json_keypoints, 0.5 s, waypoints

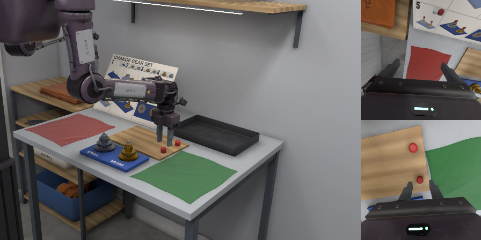R 436 -318 60, 0 0 -100, -25 -97 0, 44. L 591 211 230, 0 0 -100, 0 -100 0, 110. Base. Camera -752 -1012 674, 83 44 -36, 48 -87 5
{"right": {"points": [436.6, -318.1, 180.2, 443.9, -286.7, 60.3, 428.1, -348.6, 60.1]}, "left": {"points": [591.1, 210.9, 350.4, 590.8, 146.0, 230.3, 590.8, 276.0, 230.5]}, "base": [0.0, 0.0, 0.000]}

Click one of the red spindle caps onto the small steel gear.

{"right": {"points": [436.5, -313.7, 146.7, 444.1, -282.7, 26.7, 428.3, -344.6, 26.7]}, "left": {"points": [590.8, 211.7, 350.4, 590.5, 146.8, 230.4, 590.4, 276.8, 230.5]}, "base": [0.1, 0.0, 0.000]}
